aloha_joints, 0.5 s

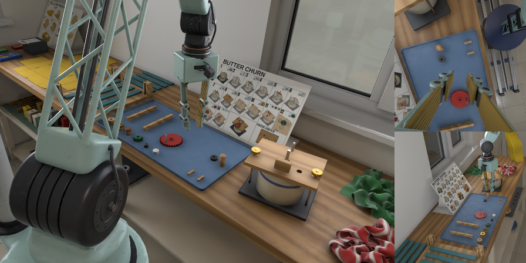R joints -21 26 126 -3 29 136, 578 200 171, 0 -2 -100, -92 39 -1, 36. Torso joints 167. Base. Camera -148 -395 716, 67 53 -53, 65 -76 7
[-0.363, 0.448, 2.196, -0.045, 0.507, 2.371, 0.20, 0.167, 0.000, 0.000, 0.000]

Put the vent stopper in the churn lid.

[-0.555, 0.514, 2.132, -0.003, 0.501, 2.422, 0.20, 0.167, 0.000, 0.000, 0.000]
